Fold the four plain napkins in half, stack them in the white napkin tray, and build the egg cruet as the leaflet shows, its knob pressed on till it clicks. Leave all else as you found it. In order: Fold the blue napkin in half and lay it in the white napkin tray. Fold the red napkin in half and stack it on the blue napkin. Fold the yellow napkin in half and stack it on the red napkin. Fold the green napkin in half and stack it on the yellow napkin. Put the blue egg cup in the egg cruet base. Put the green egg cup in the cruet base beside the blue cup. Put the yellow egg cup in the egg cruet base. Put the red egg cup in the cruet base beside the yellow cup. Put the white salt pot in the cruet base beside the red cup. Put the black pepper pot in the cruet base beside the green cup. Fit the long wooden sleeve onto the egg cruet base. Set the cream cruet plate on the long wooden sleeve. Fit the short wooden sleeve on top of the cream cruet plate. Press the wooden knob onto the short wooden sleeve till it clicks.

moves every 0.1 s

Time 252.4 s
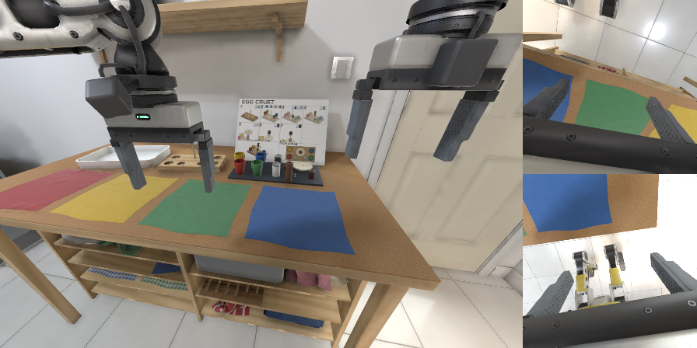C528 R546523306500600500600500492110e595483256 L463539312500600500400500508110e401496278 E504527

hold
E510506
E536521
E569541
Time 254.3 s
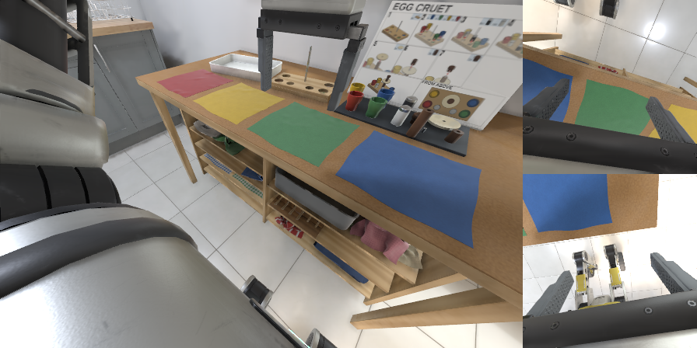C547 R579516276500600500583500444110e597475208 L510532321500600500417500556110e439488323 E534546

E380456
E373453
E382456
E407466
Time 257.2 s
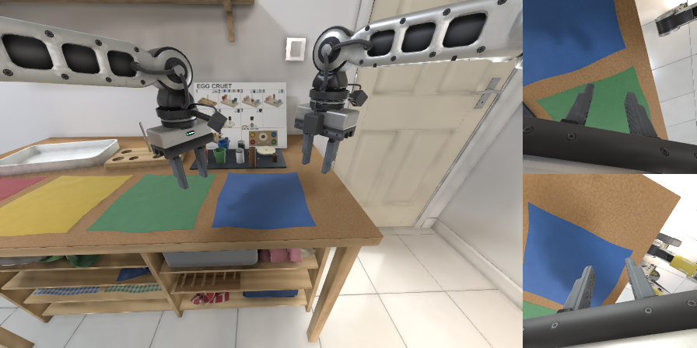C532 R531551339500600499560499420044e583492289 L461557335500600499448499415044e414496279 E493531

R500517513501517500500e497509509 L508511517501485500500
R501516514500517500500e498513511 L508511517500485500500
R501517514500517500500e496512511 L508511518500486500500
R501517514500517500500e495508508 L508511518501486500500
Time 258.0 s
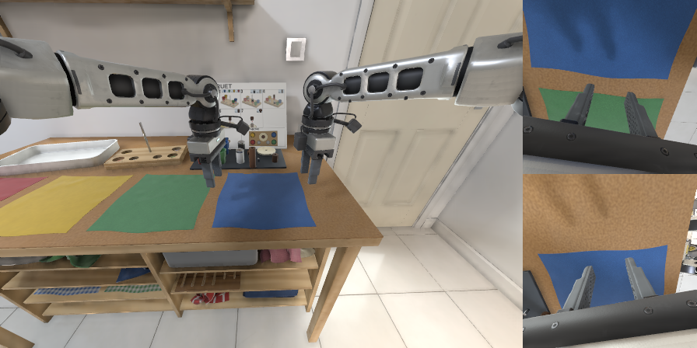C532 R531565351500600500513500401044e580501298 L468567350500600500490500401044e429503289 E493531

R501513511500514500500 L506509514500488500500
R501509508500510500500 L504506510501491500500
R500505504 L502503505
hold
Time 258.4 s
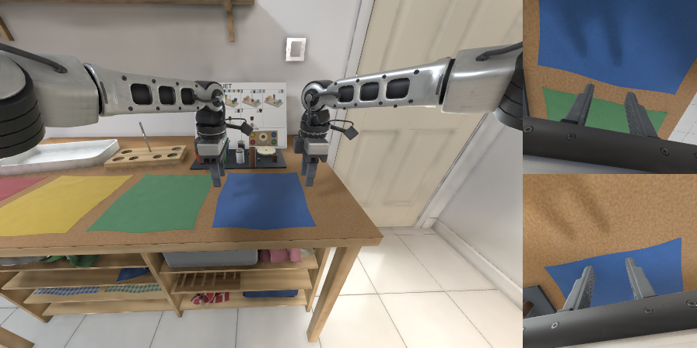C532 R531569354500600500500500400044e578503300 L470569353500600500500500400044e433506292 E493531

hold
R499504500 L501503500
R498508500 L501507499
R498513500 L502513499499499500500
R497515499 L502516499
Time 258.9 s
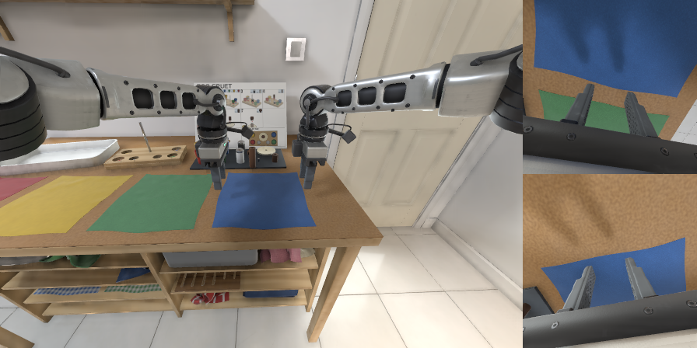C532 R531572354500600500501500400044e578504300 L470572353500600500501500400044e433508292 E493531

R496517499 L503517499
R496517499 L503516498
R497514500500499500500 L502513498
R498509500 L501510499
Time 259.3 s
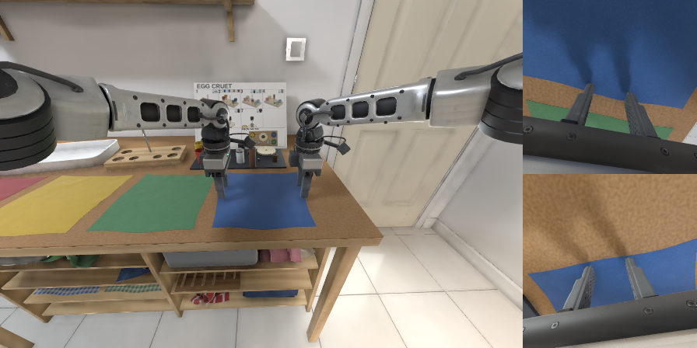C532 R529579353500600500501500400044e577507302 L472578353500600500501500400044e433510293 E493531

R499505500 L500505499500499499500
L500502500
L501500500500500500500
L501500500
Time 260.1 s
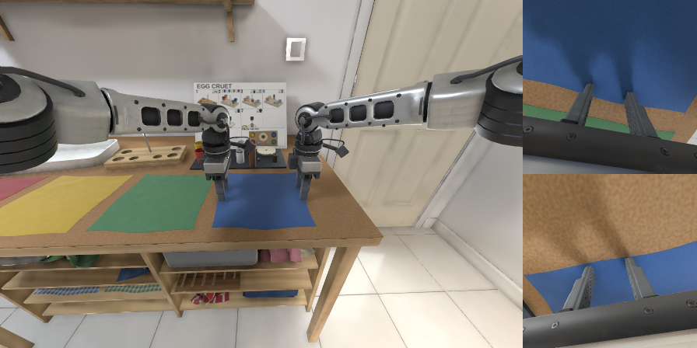C532 R529580353500600500502500400044e577508302 L472580352500600500501500400044e433511293 E493531

R500502500 L500502500
L500503500
L500504500
R500501500 L500505500
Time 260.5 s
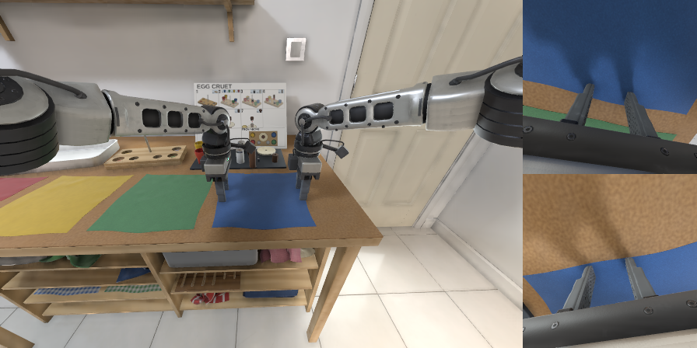C532 R529581353500600500502500400044e577508302 L472581353500600500502500400044e433511294 E493531

hold
R500502500
R500502500500500500496 L500505500500500500496
hold
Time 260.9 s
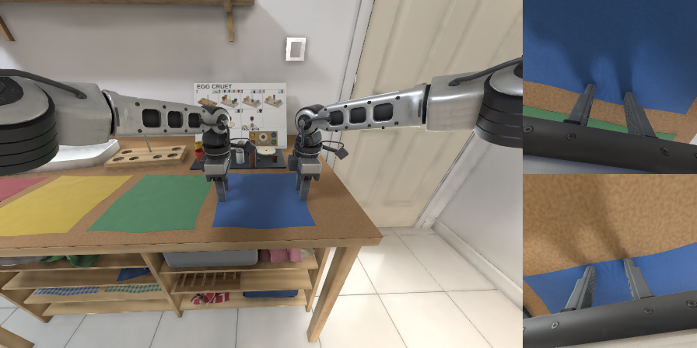C532 R529581353500600500502500400040e577508303 L472581353500600500502500400041e433511294 E493531

R500501501 L500504500500500500497
R500502501
hold
R500503500
L500505500
hold
L500505500500500500503
hold
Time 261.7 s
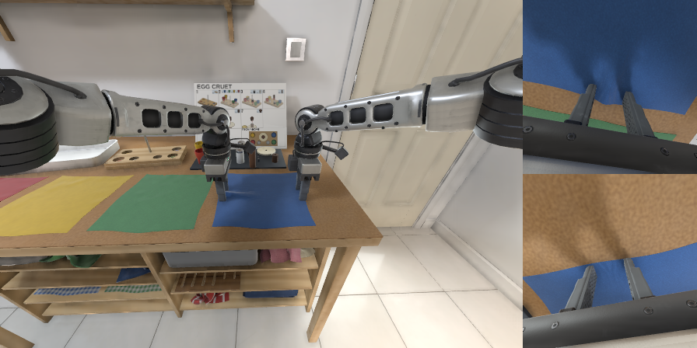C532 R529581353500600500502500400040e577508303 L472581353500600500502500400041e433511294 E493531

L500504500499500500497
hold
hold
hold
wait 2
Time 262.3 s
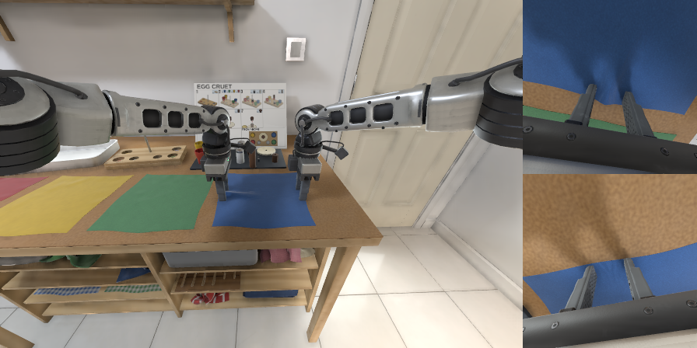C532 R529581353500600500502500400040e577508303 L472581353500600500502500400038e433512294 E493531

L500504500500500500503
hold
hold
L500504499500500500497
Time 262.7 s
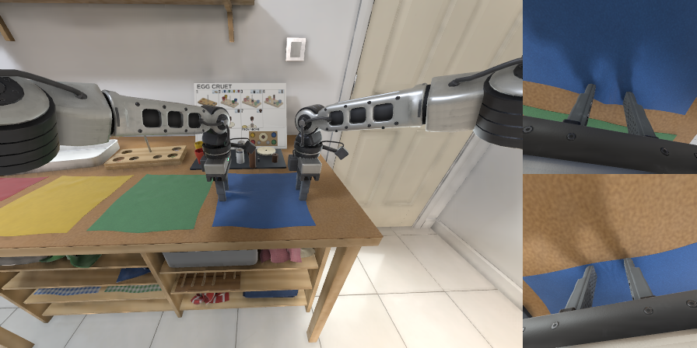C532 R529581353500600500502500400040e577508303 L472581353500600500502500400041e433511294 E493531

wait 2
R500504501 L500503500
hold
R500503500
hold
L500503500499500500503
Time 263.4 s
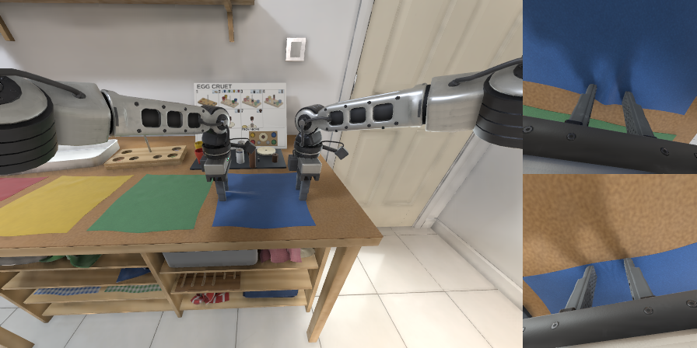C532 R529581353500600500502500400040e577508303 L472581353500600500502500400038e433511294 E493531

hold
hold
L500503500500501500497
hold
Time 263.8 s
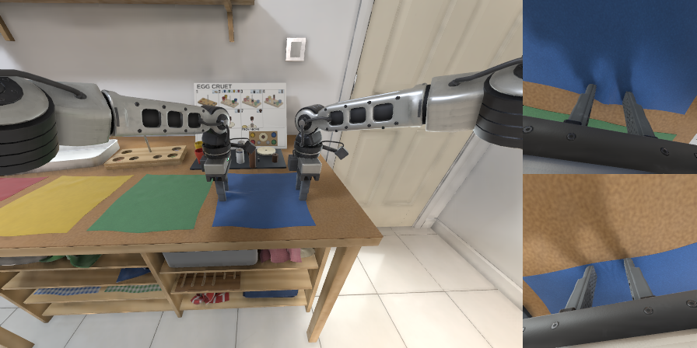C532 R529581353500600500502500400040e577508303 L472581353500600500502500400039e433511294 E493531

L500503500500500500500
hold
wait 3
L500503500500500500503
hold
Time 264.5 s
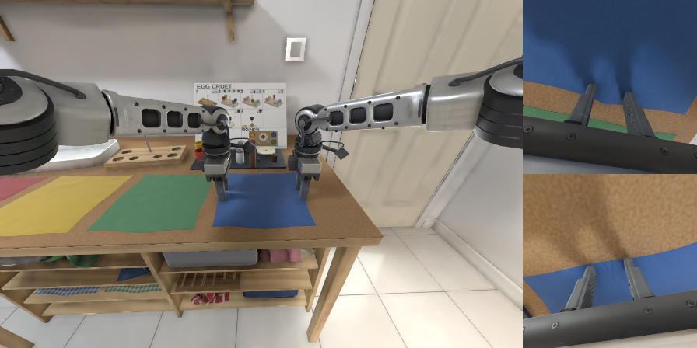C532 R529581353500600500502500400040e577508303 L472581353500600500502500400039e433511294 E493531

L500503500500500500497
R500504501
hold
R500503500
hold
L500504500
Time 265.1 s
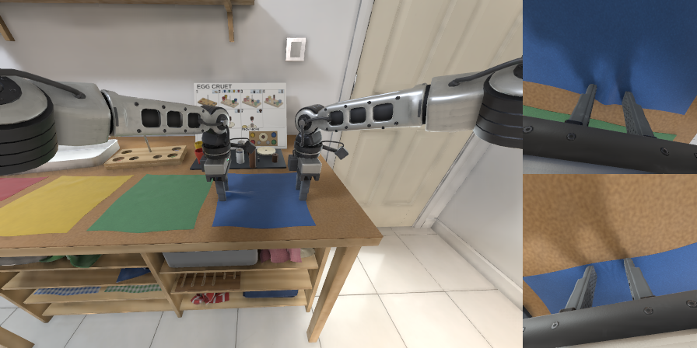C532 R529581353500600500502500400040e577508303 L472581353501600500502500400038e433511294 E493531

L500504500500500500503
hold
L500503500499500500497
hold
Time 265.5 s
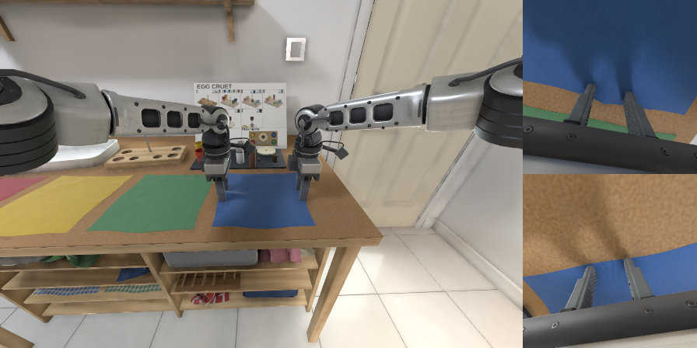C532 R529581353500600500502500400040e577508303 L472581353501600500502500400041e433512294 E493531

L500504500
hold
R500504501500500500496 L500504500500500500497
hold
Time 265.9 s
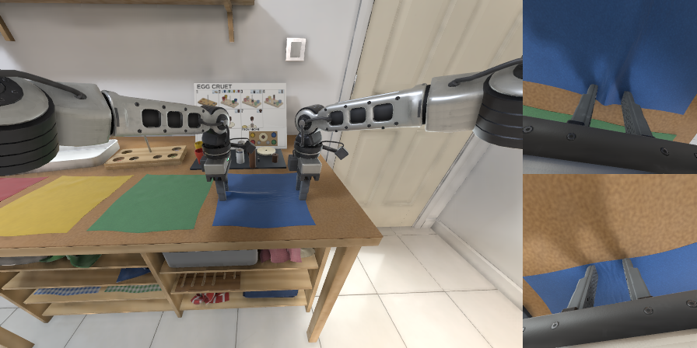C532 R529581354500600500502500400036e577508303 L472581353501600500502500400035e433512294 E493531

R500503501500500500497
L500505500
R500503500500500500497 L500505500500500500497
hold
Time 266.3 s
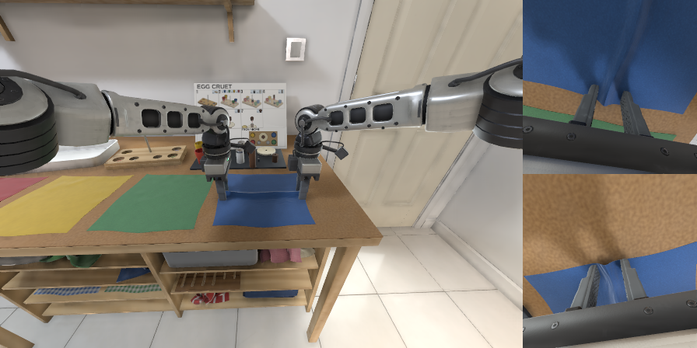C532 R529581354500600500502500400031e577508303 L472581353501600500502500400033e433512294 E493531

L500505500500501500497
hold
R500504501500500500497 L500504500500500500497
hold
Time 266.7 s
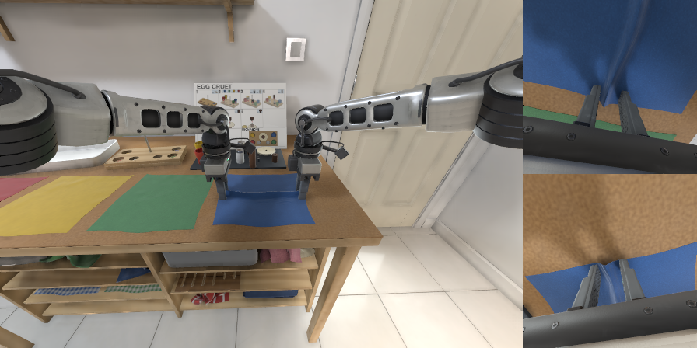C532 R529581353500600500502500400028e577508303 L472581353501600500501500400027e433511294 E493531

R500503501500500500496 L499504501500500500497
L500505500
hold
hold
L500504501
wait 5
R500504500
hold
hold
R501503501
hold
hold
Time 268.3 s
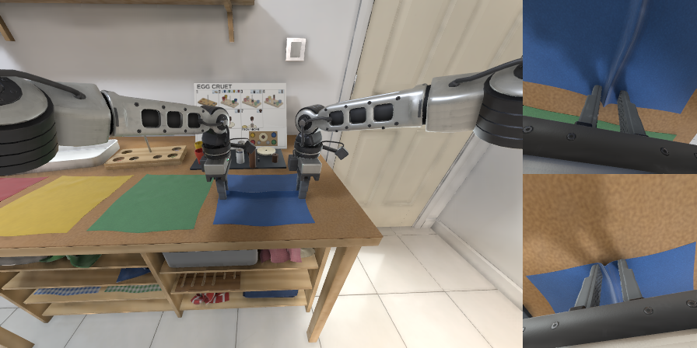C532 R529581354500600500502500400024e577508303 L472581353501600500502500400024e433512294 E493531

L499503500
R500504500
hold
L500504501
R501503501
hold
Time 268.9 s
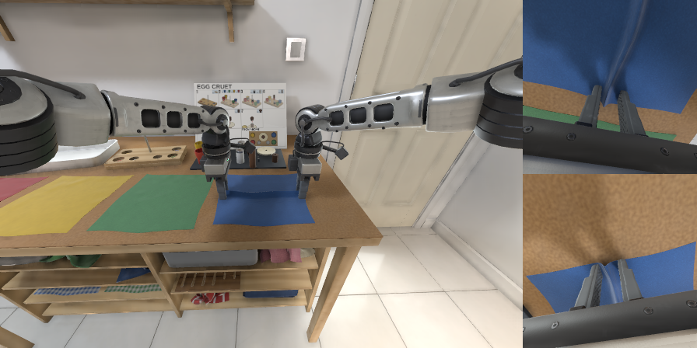C532 R529581353500600500502500400024e577508303 L472581353501600500502500400024e433512294 E493531

hold
hold
R500504500
hold
hold
hold
hold
R500503501
hold
hold
hold
hold
R501504500
hold
hold
R500503501
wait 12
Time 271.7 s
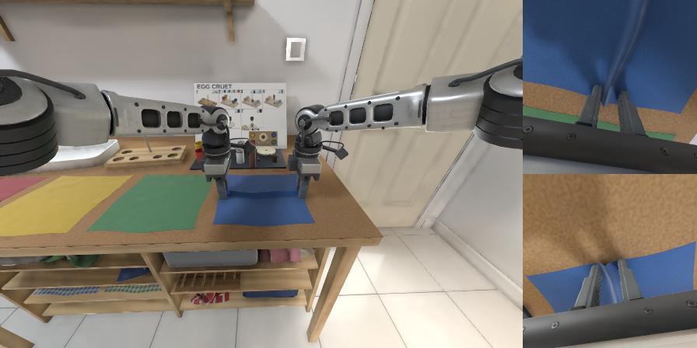C532 R529581354500600500502500400024e577509303 L472581353501600500502500400024e433512294 E493531

R500504500500500500495 L500503500500500501496
hold
R501503501 L500504501
hold
hold
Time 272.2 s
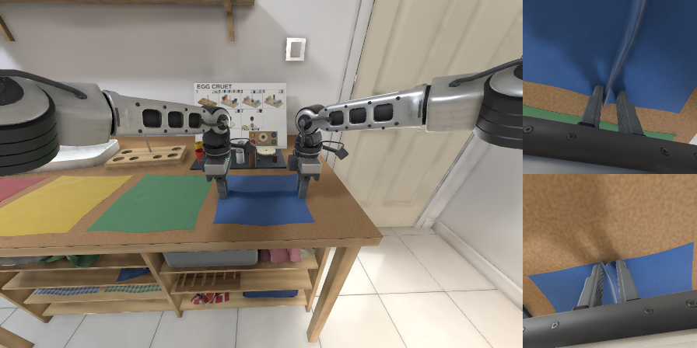C532 R529581353500600500502500400019e577509303 L472581353500600500502500400020e433512294 E493531

hold
hold
hold
R500504500
hold
hold
R501503501
hold
hold
hold
R500504500
hold
hold
hold
hold
hold
R501503501
hold
hold
R500504500
hold
hold
hold
hold
hold
R501503501
hold
hold
R500504500
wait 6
R501503501
hold
hold
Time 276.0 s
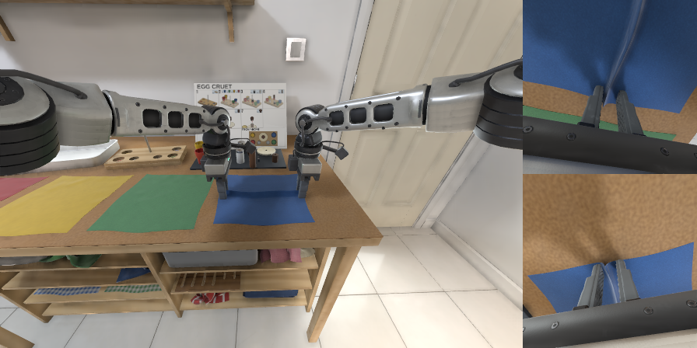C532 R529581353500600500502500400019e577509303 L472581353500600500502500400020e433512294 E493531

R500504500
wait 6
R501503501500500500496 L499504500500500500495
hold
R500504501
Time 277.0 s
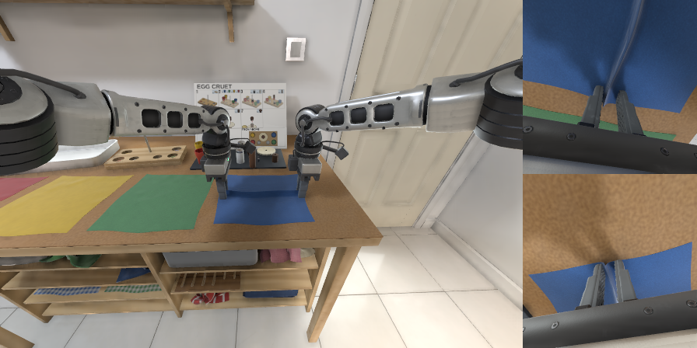C532 R529581353500600500502500400016e577509303 L472581352500600500502500400020e433511294 E493531

hold
hold
L500505501
R500504500500500500496 L500505501500500500496
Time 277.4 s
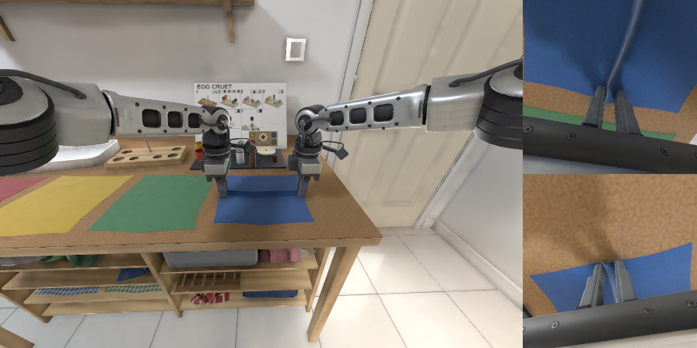C532 R529581354500600500502500400016e577509303 L472581353500600500502500400012e433512294 E493531

hold
hold
L499504500
R501503501500500500497 L500504500499500500497
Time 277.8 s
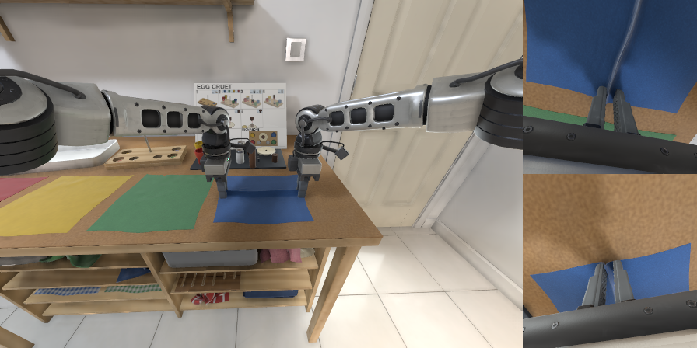C532 R529581353500600500502500400012e577509303 L472581353500600500502500400012e433511294 E493531

hold
R500504501500500500497 L500504501500501500497
hold
hold
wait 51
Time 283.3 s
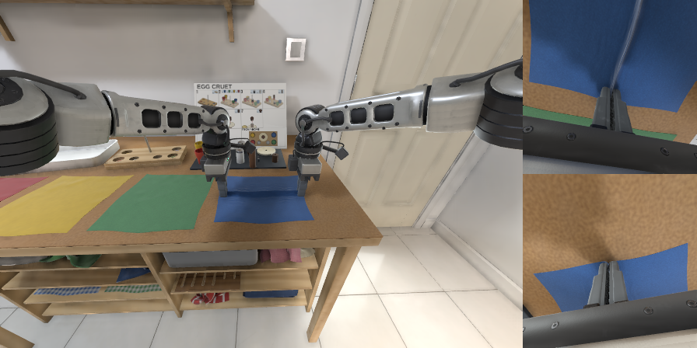C532 R529581354500600500502500400002e577509303 L472581353500600500501500400002e433512294 E493531

R501497500 L500498500
R501491500 L500491500
R500484500 L500484500
R500480500 L500480500
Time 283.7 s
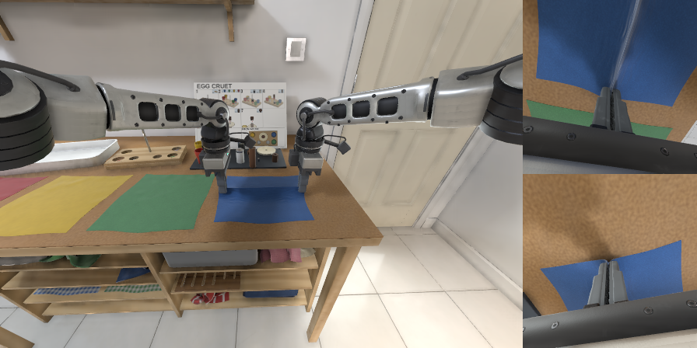C532 R529577353500600500502500400002e578507302 L472577352500600500501500400002e433510293 E493531

R500479500500500499500 L500479500
R500477501 L500477500
R500477500 L500477500
R500477500 L500477500
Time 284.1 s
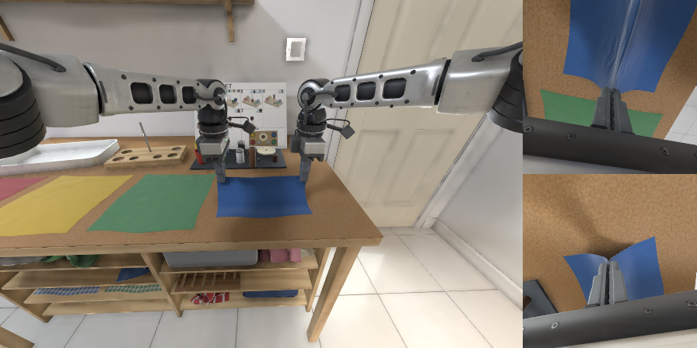C532 R529567353500600500502500400002e577504300 L472567352501600500501500400002e433506292 E493531

R500477500 L500477500
R500478500 L499478500500499501500
R500478499 L500478499
R500478498 L500478498
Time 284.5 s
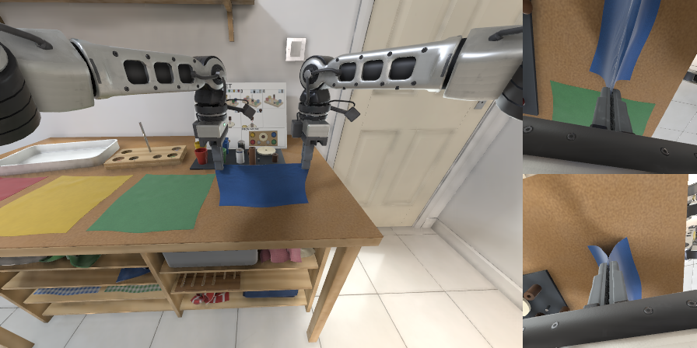C532 R529558353500600500502500400002e576500299 L472558352500600500502500400002e435503290 E493531

R500479496e497489495 L500479496
R500479494 L500480494
R501480491 L500481491
R501482488 L500481488
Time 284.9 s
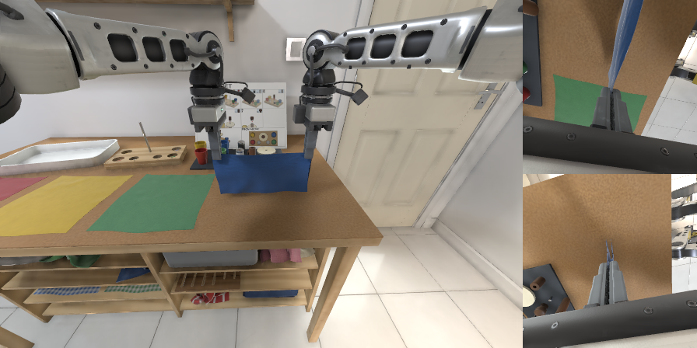C532 R529548350500600500502500400002e576496296 L472548349500600500502500400002e435499288 E493531

R501482487 L500482486
R500483486 L500482486e496486490
R500483486 L500484487499500500500e497487490
R501485486499500500500 L500485487
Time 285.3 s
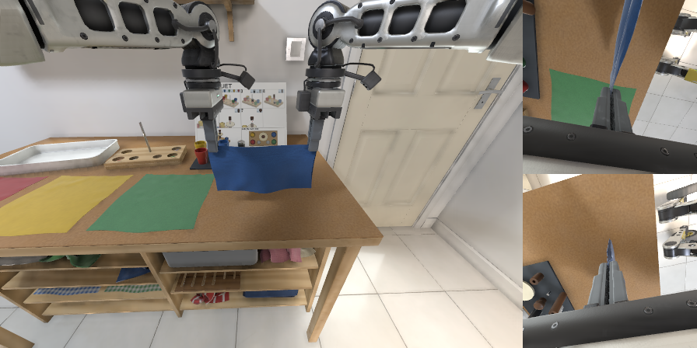C532 R529541344500600500502500400002e579493292 L472541343500600500502500400002e432493284 E493531

R500487489 L500487488
R500490491 L500489491
R500494495 L500494495
R500498498 L500498498
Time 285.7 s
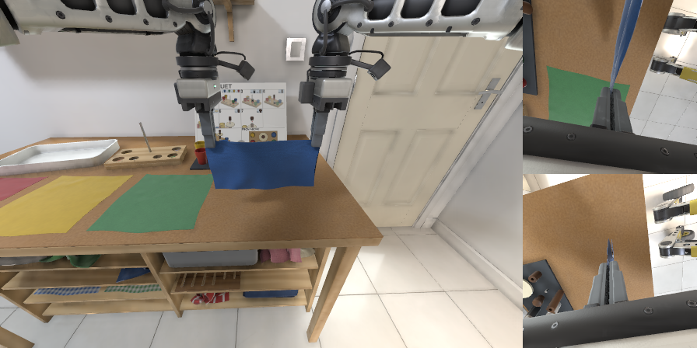C532 R529537341500600500502500400002e580491290 L472537340500600499502499400002e431490282 E493531

hold
hold
hold
hold
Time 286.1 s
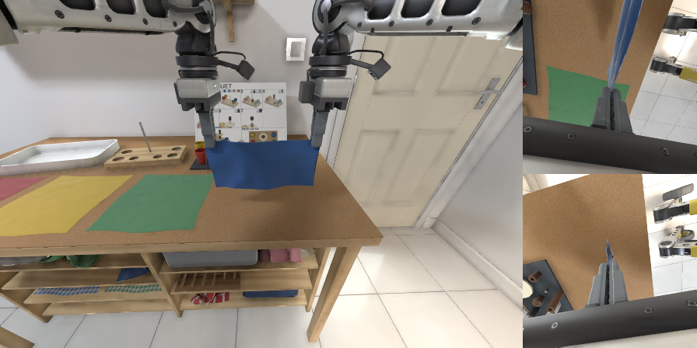C532 R529537341500600500502500400002e580491290 L472537340500600499502499400002e431490282 E493531

hold
hold
hold
hold
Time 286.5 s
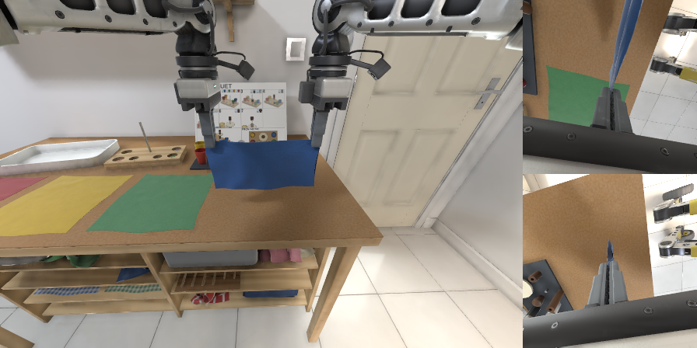C532 R529537341500600500502500400002e580491290 L472537340500600499502499400002e431490282 E493531

hold
hold
hold
hold
B500500502
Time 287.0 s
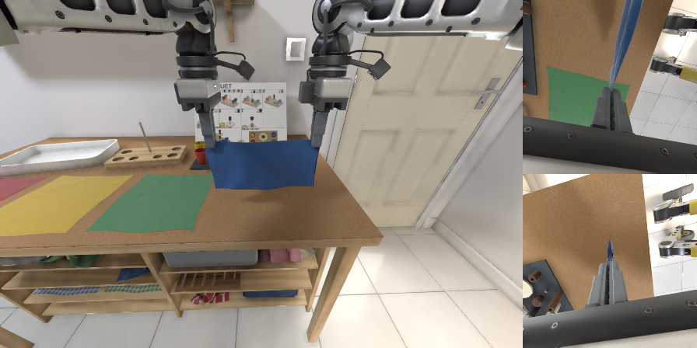C532 R529537341500600500502500400002e580491290 L472537340500600499502499400002e431490282 E493531

B501500507
B501500514
B502500522
L499500500 B503500529
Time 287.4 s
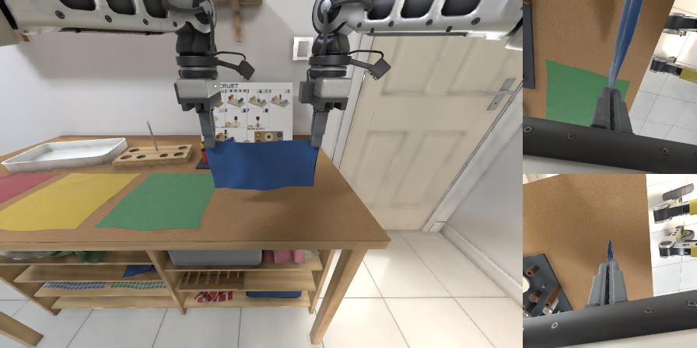C532 R529537341500600500502500400002e580491290 L472537340500600499502499400002e431490282 E493531

B504500536
R499500501 L499500500 B504500543
B505500550
B506500556
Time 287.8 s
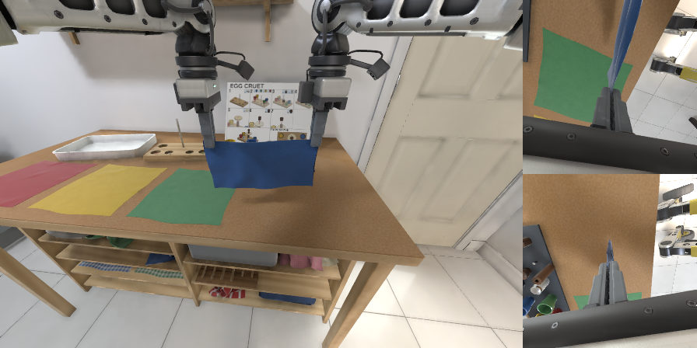C532 R529537341500600500502500400002e580491291 L472537340500600499502499400002e431490282 E493531

B506501561
L499500500 B507501566
B507501571
R499500500 B507500575
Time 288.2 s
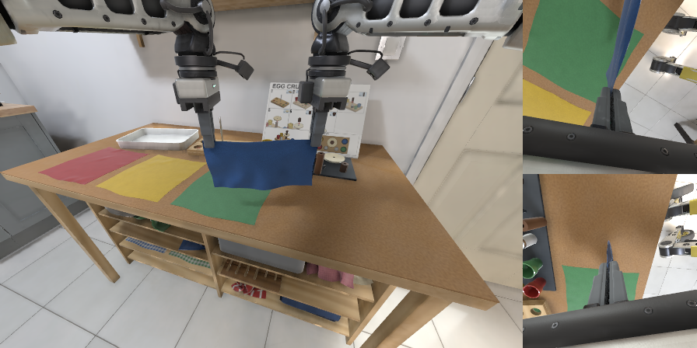C532 R529537341500600500502500400002e577491293 L472537340500600499502499400002e429490280 E493531

B508500578
B508500580
B508501582
B508501584
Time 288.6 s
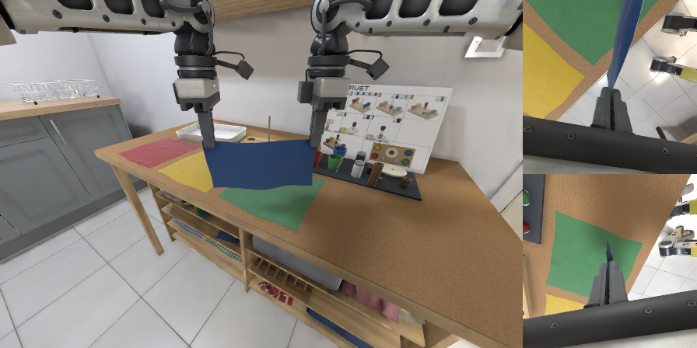C532 R529537341500600500502500400002e579491291 L471537340500600499502499400002e430490281 E493531

B509501585
B509501585
B508501584
B508500583
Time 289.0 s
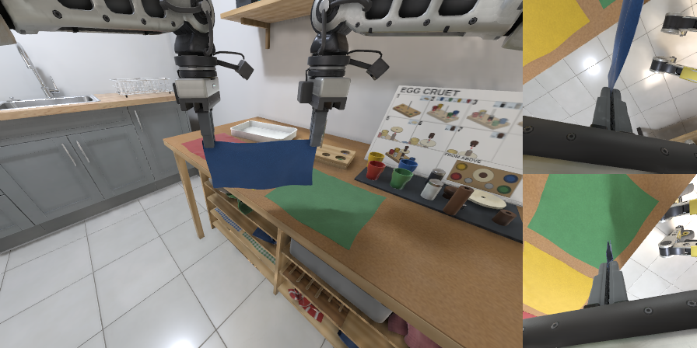C532 R529537341500600499502499400002e579491291 L471537340500600499502499400002e430490281 E493531

B508500581
L500500500 B508500578
B507501574
B507501570
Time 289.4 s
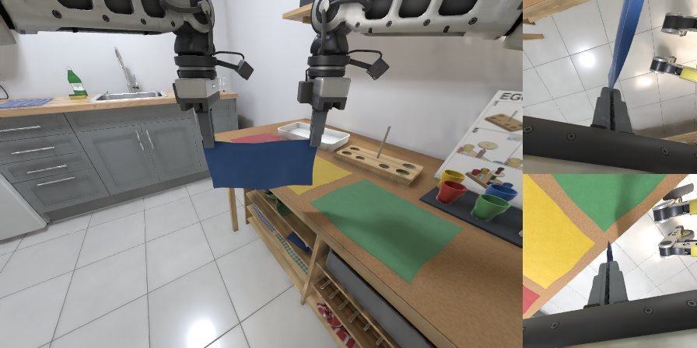C532 R529537341500600500502500400002e579491291 L471537340500600499502499400002e430490281 E493531

B507501566
R501500500 B506500561
B505500555
L501500500 B505500549
